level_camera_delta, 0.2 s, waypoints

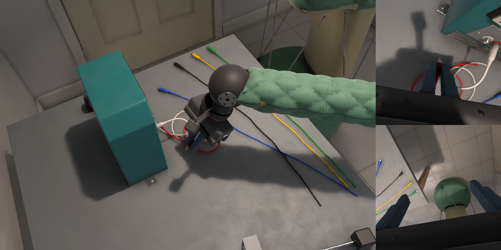R -163 504 960, 0 100 0, -30 0 95, 110. L -55 741 472, -43 90 -5, -55 -22 81, 10. Camera 797, -7 81 58, 100 9 0

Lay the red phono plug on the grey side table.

R500500500500500500500 L500519495490501484490
